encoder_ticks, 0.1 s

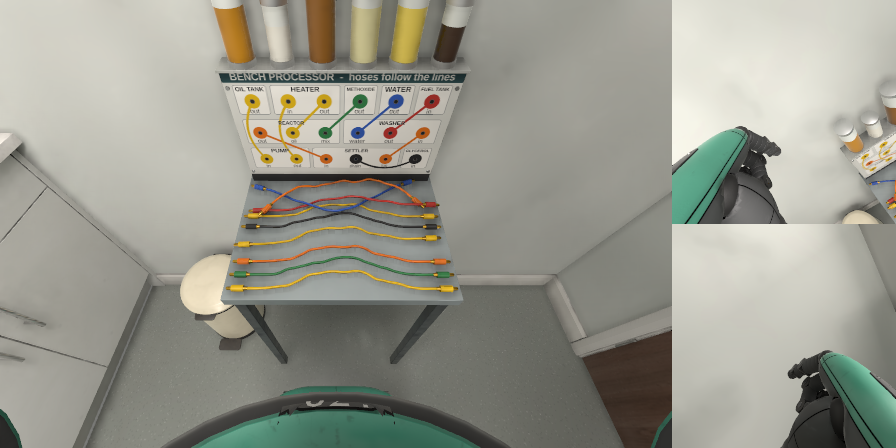R joints 124 46 -79 109 29 -52 22, 551 -90 741, 97 -21 -12, 24 73 64, 72, tips 15 -12 123, 15 105 124, 6 44 74, -10 40 66, -21 39 60. L joints 130 24 -47 39 54 -115 6, 509 296 722, 0 0 -100, -100 0 0, 71, tips 15 12 123, 15 -104 124, 6 -44 74, -10 -41 66, -22 -39 60. Torso joints 311. Base. Head 0 50. Camera 103 0 578, 60 0 -80, 0 -100 0
3460,2569,1143,3283,2373,1458,2301,72,15,-12,123,15,105,124,6,44,74,-10,40,66,-21,39,60,3530,2322,1518,2489,2660,736,2120,71,15,12,123,15,-104,124,6,-44,74,-10,-41,66,-22,-39,60,311,0,0,2048,2049,2617

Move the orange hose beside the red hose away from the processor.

3457,2595,1125,3359,2508,1279,2416,72,15,-12,123,15,106,124,6,44,74,-10,40,67,-21,39,60,3525,2325,1519,2496,2661,736,2122,71,15,12,123,15,-106,124,6,-44,74,-10,-41,66,-21,-39,60,313,0,0,2048,2049,2616
